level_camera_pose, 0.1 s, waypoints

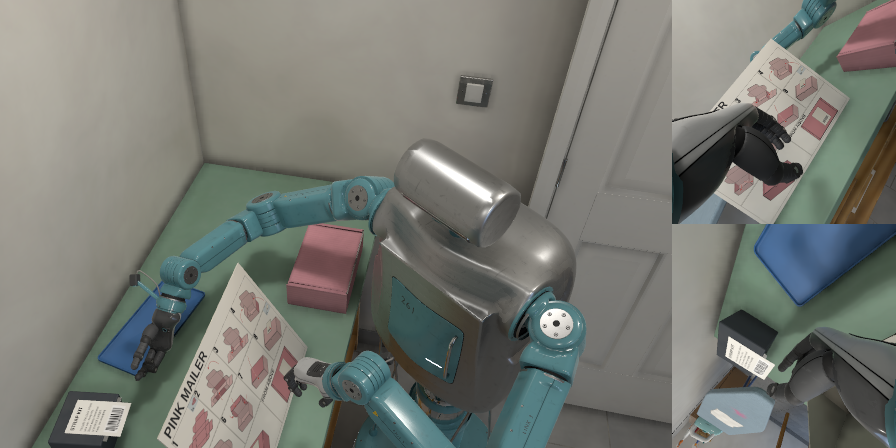R -402 1141 765, -30 1 -95, 0 100 1, 13, tips 15 27 125, 15 66 126, 6 44 75. L -32 1092 678, -7 100 6, 82 9 -56, 35, tips 15 -22 124, 21 -72 125, 4 -72 125. Base. Camera 2085, 1 68 73, 100 -1 0
R399785441470501405500600501013t500500500i500500500m500500500 L492773420493600506582509444035t500500500i500500500m500500500 B500500500

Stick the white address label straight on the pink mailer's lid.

R400788439470500405500600500014 L492773420492600505582509444035t500501500i500499500m500499500
